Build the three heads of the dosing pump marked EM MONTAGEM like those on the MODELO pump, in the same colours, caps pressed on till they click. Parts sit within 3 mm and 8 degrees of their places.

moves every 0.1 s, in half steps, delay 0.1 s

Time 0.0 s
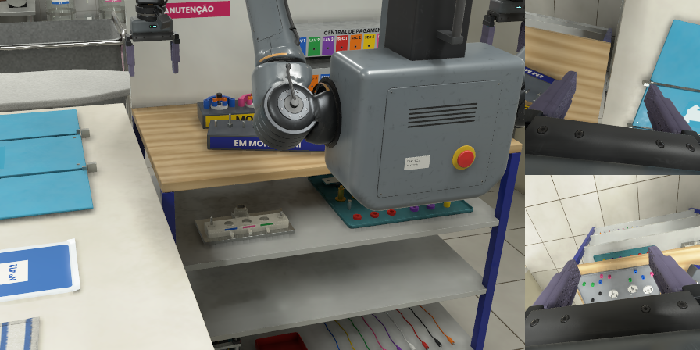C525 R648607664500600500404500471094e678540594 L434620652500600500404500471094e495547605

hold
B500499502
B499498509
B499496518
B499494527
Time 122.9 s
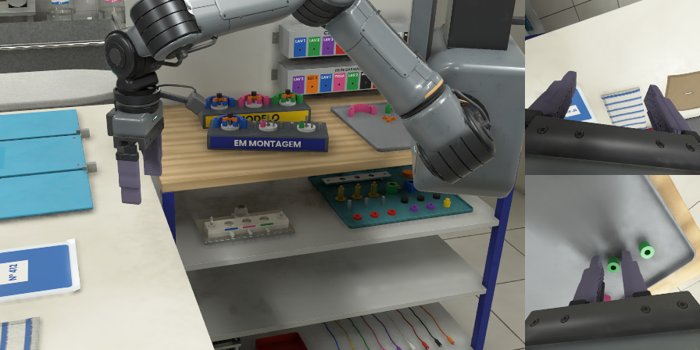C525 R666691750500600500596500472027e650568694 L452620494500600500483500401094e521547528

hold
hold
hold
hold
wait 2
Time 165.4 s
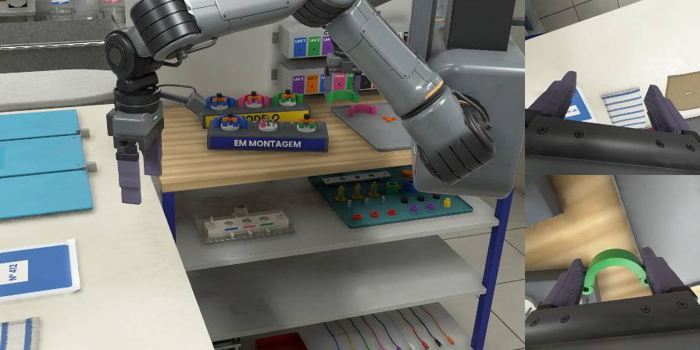C525 R557666749501600500600499506078e611563707 L452620494500600500483500401094e521548528

R417492424498510500500
R417496426498508500500
R420498430500506502500
R438500444500504502500e461500502
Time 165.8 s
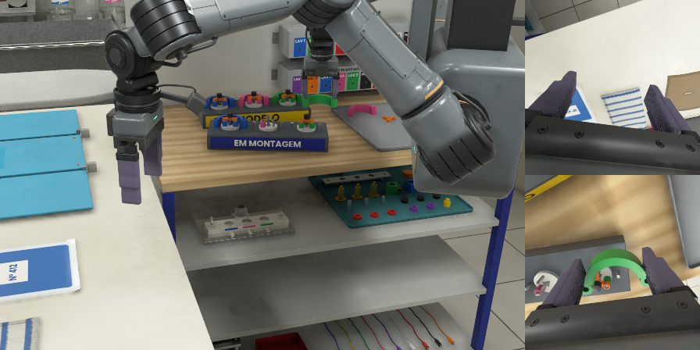C525 R539665733500600501600500500078e604564709 L452620494500600500483500401094e521548528

R460500463498502500500
R481500484
R495500495
hold
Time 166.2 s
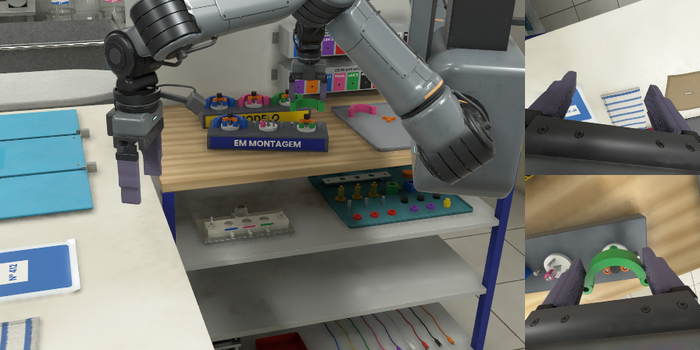C525 R534665728500600500600500499078e600564709 L452620494500600500483500401094e521548528

hold
R500516502
R500532502
R500540500
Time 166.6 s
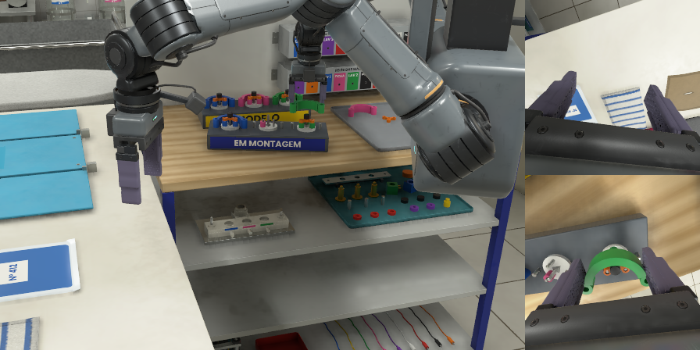C525 R534667728500600499600500499078e599564709 L452620494500600500483500401094e521548528

R500538500
R500532500
R500524500
R500522500
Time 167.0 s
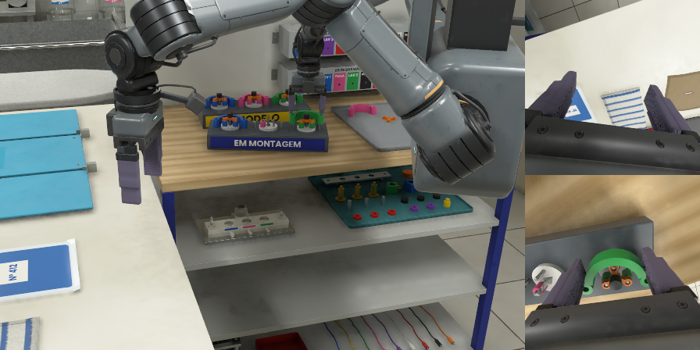C525 R534676728500600500600500499078e598569712 L452620494500600500483500401094e521548528

R500522500500502500510
R500514500500502500509
R500504500
hold
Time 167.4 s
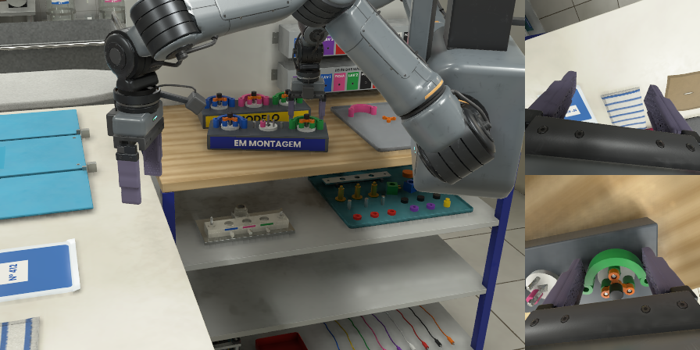C525 R534679728500600500600500498078e597571713 L452620494500600500483500401094e521548528

hold
R500500500
hold
hold
hold
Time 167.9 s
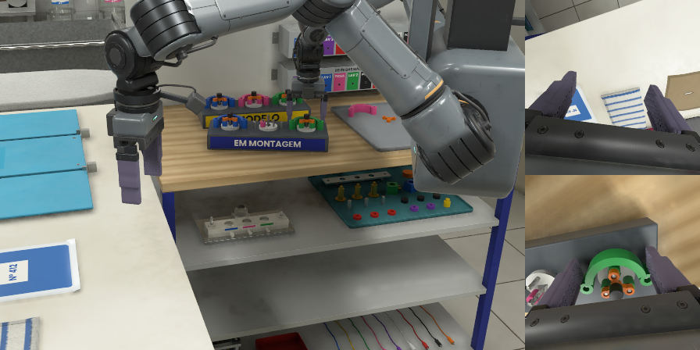C525 R534679728500600500600500498087e597571713 L452620494500600500483500401094e521548528

hold
R500484500
R500464500
R502438501
R511424503
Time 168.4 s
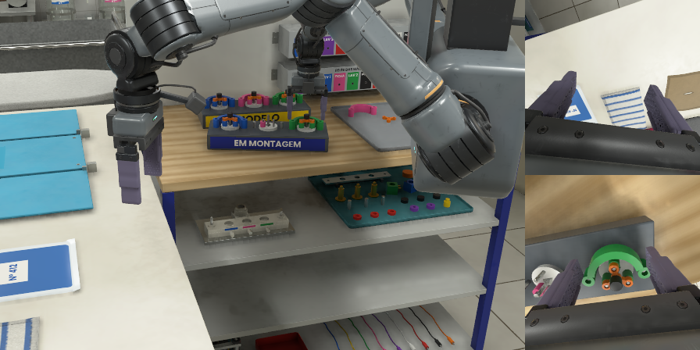C525 R534671728500600500600500498087e599567711 L452620494500600500483500401094e521548528

R545450507
R583488510500500500460e571482486
R602510511500498500460
R602512513500500500460
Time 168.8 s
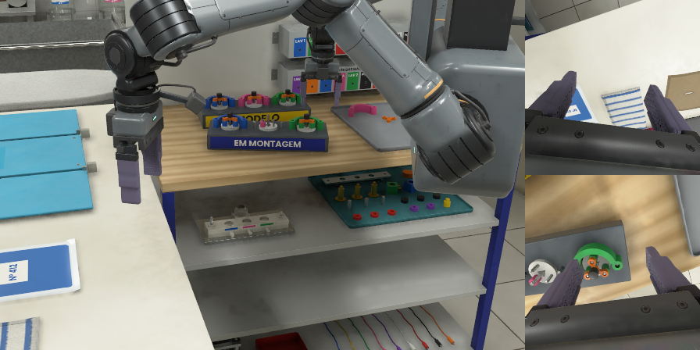C525 R546665730500600500600500498087e609563708 L452620494500600500483500401094e521547528

R600514513500500498500
R600516513500500498460
R600518513500500500464
R600518513
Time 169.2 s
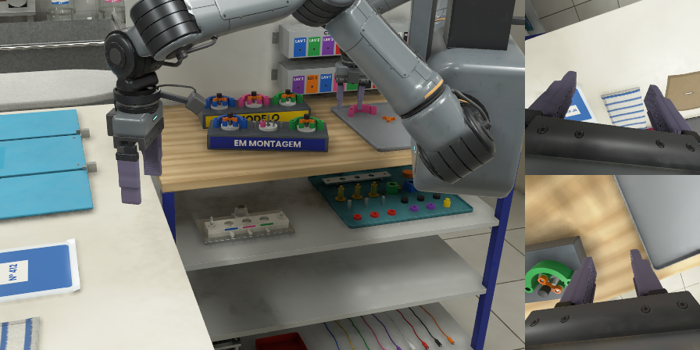C525 R571669733500600500600500498037e627559701 L452620494500600500483500401094e521547528

R600518513
R600518513
R599518514
R599518514
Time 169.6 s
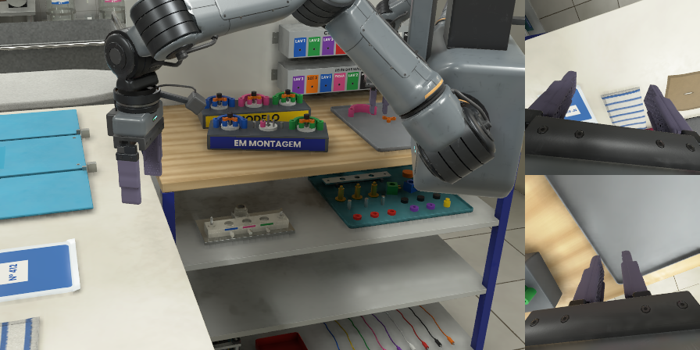C525 R594673736499600500600501499027e637556694 L452620494500600500483500401094e521547528

R599518514
R600520513
R599520514
R592518512
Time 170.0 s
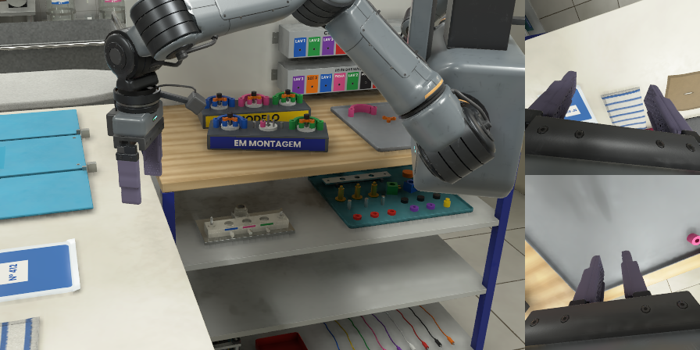C525 R615677739499600500600501499027e643556689 L452620494500600500483500401094e521547528

R570512509
R547508506
R521504503
hold
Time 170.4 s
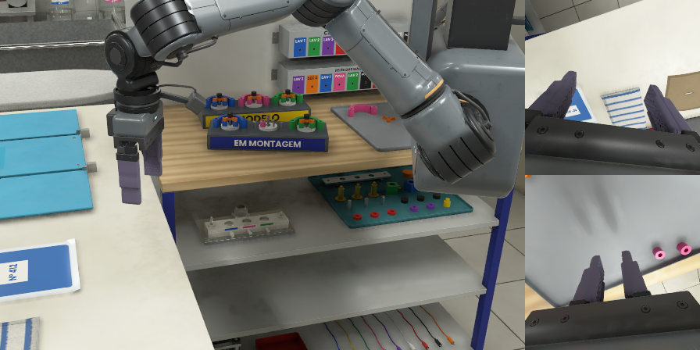C525 R627679740499600500600501499027e645556688 L452620494500600500483500401094e521547528

hold
B499500499
B492502492
B481504481
B476506475
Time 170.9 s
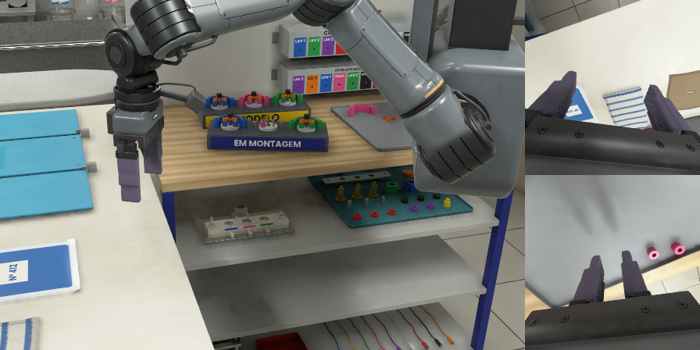C525 R634679738499600500600501496027e651556685 L453619497500600500480500402094e524547529

B481504481
hold
hold
hold
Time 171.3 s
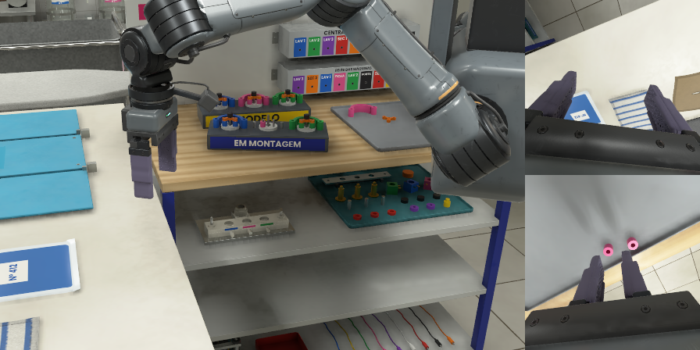C525 R645679735499600500600501492027e660556681 L456620500500600500477500403094e527547529

hold
hold
hold
hold
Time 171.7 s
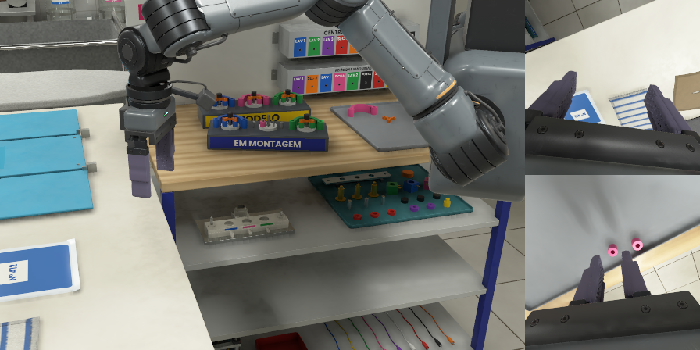C525 R644679735500600500600500493027e659556681 L456620500500600500477500403094e527547529

R500516500
R502532500
R500540500
R500542502
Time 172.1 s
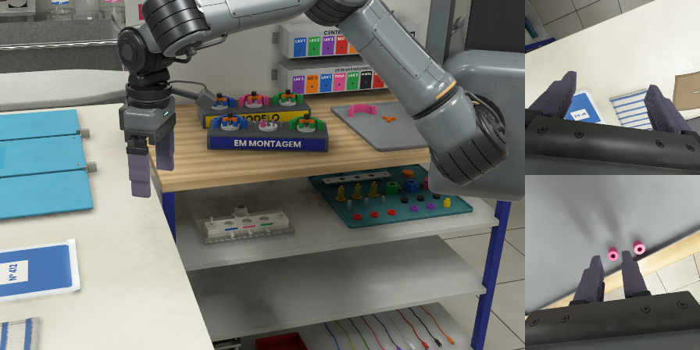C525 R645685735500600500600500493027e660560684 L456620500500600500477500403094e527547529

R500536500
R500524500
R500512500
hold
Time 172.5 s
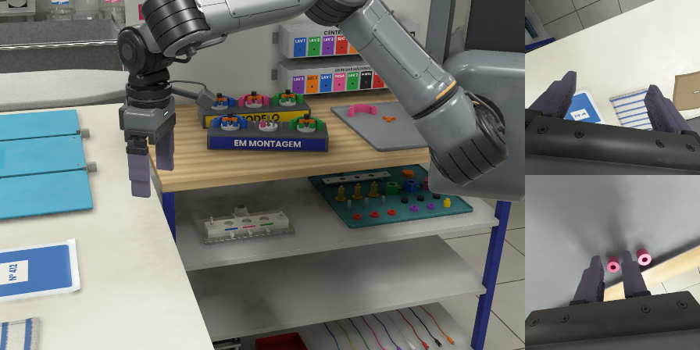C525 R645691735500600500600500493027e660563687 L456620500500600500477500403094e527547529

hold
R500498500500500500485
hold
hold
hold
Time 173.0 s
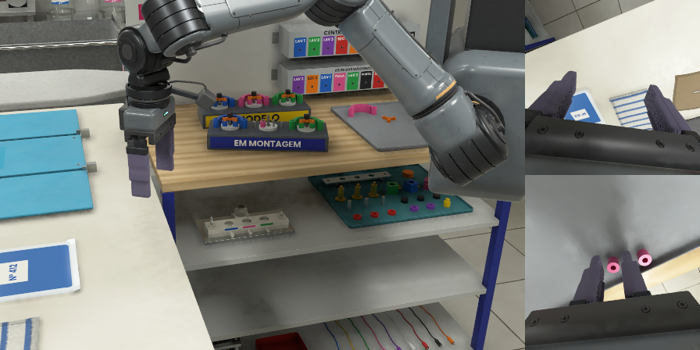C525 R645691735500600500600500492027e660563687 L456620500500600500477500403094e527547529

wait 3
R500500500500500500496
hold
hold
R500484500
R498464500
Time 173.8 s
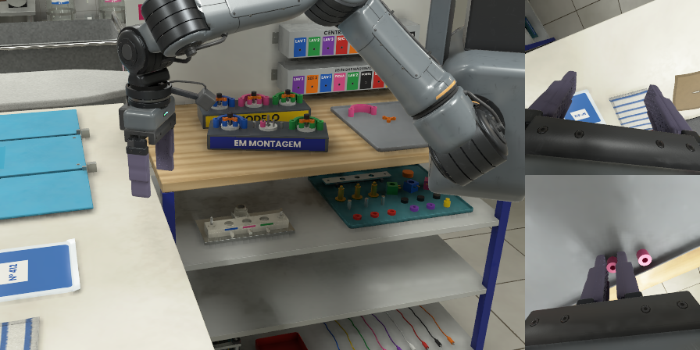C525 R645690735500600500600500493015e660562687 L456620500500600500477500403094e527547529

R483442498500496500500
R462430495500492500500
R432446493500484500500
R407470491500478500500
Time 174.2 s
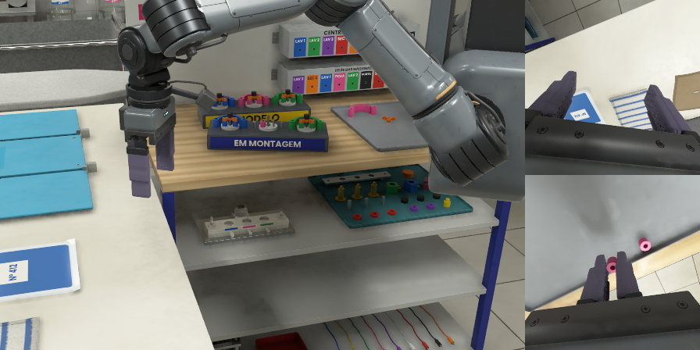C525 R639678734500600501600500497015e657554682 L456620500500600500477500403094e527547529

R394484488498476500500
R396486488498474500500
R396484490500474500500
R396484488500474500500
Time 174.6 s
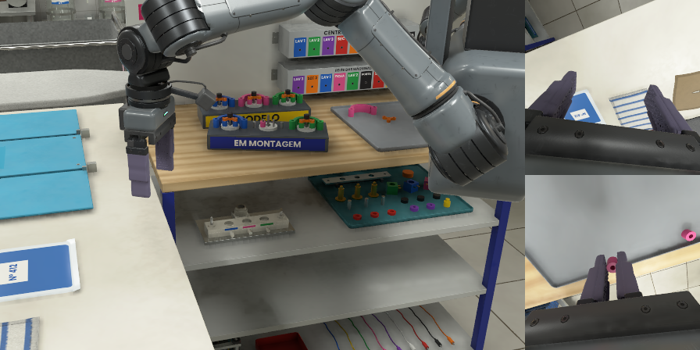C525 R616673732500600500599500516015e649553687 L456620500500600500477500403094e527547529

R396486488500474500500
R396486490500474500500
R396484490500476500500
R396484490500476502500
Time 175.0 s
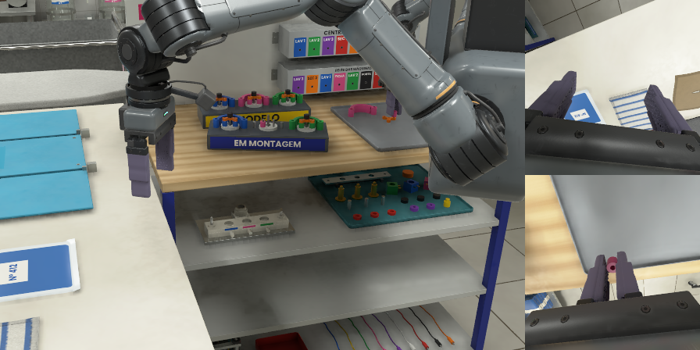C525 R593670729501600500594499535015e639554693 L456620500500600500477500403094e527547529

R396486488500474502500
R396486488500474500500
R396486490500474500500
R396490490498474500500
